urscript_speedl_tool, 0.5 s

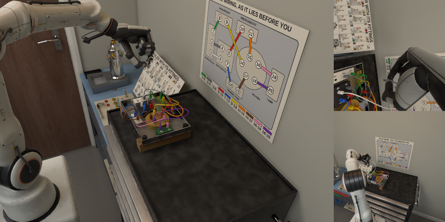R -73 503 966, 52 79 -33, 55 -1 83, 0, tips 25 54 154, 26 80 156, 9 64 89, -14 60 79, -31 60 72. Base. Camera 740, 0 60 80, 100 0 0

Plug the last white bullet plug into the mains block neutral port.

speedl(in_tool([0.167, -0.041, 0.129, -0.48, -0.30, -0.56]), a=5)
rq_move(255)
set_thumb([0.000, 0.000, 0.000])
set_index([0.000, 0.000, 0.000])
set_middle([0.000, 0.000, 0.000])
set_ring([0.000, 0.000, 0.000])
set_little([0.000, 0.000, 0.000])
set_base([0.000, 0.000, 0.000])
